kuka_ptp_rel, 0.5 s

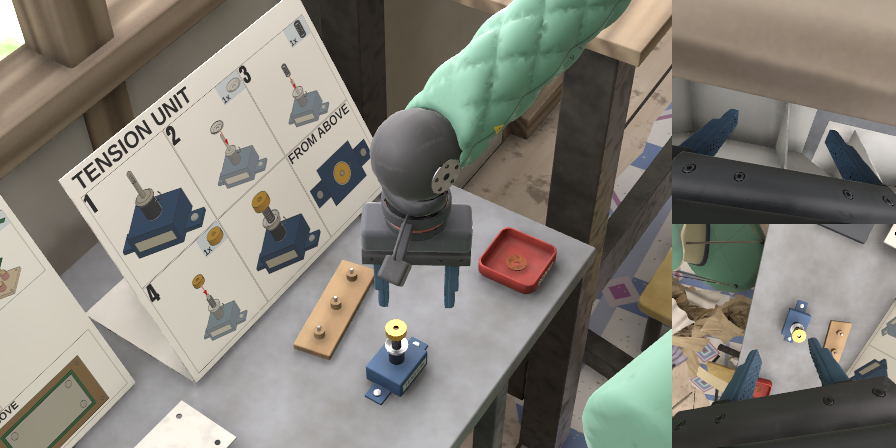R joints -30 135 55 140 -54 71 134, 452 -150 164, 0 0 -100, 85 52 0, 60. L joints 109 29 -95 75 104 -98 47, 913 138 196, 0 0 -100, 0 -100 0, 110. Torso joints 452. Camera 35 500 1096, 43 -54 -73, -81 -58 -5

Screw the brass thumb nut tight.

R: PTP_REL {A1 1.17, A2 -0.35, A3 0.49, A4 0.37, A5 1.36, A6 0.62, A7 -0.03}
L: PTP_REL {A1 -0.03, A2 -0.04, A3 -0.01, A4 -0.08, A5 0.00, A6 0.00, A7 -0.04}
